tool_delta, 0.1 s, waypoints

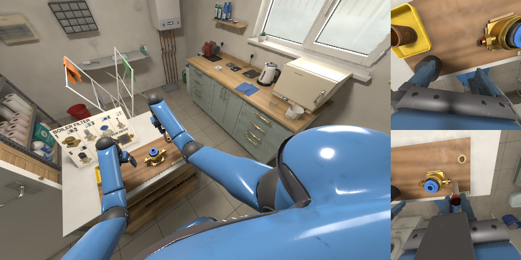R -197 617 523, 0 100 0, 78 0 62, 25. L -409 723 338, 1 100 0, 99 -1 11, 94. Base. Camera 874, 0 76 65, 100 0 0

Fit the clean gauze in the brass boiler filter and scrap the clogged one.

R498414500500500492475 L446424514500499482500 B500500500
